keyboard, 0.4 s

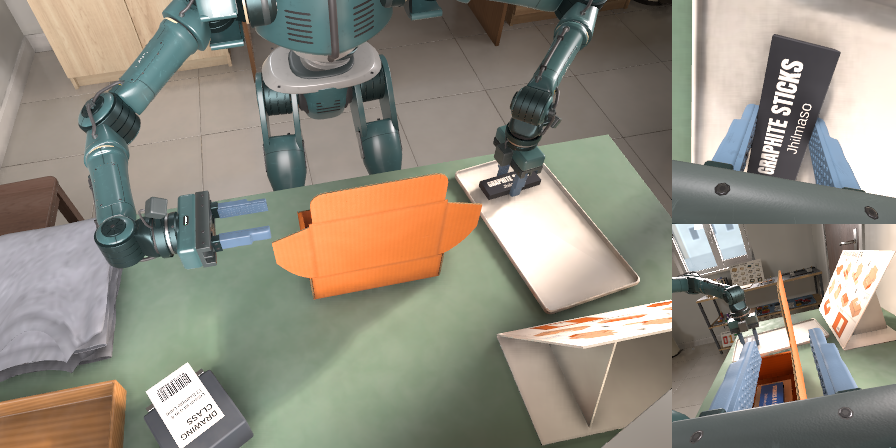R -143 616 503, 98 0 17, 17 0 -98, 44. L 335 860 785, 1 100 0, 32 0 -95, 44. Base. Camera 1617, -4 78 62, 100 5 0

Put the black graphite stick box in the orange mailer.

L> a36 r74 s25 e2 x10
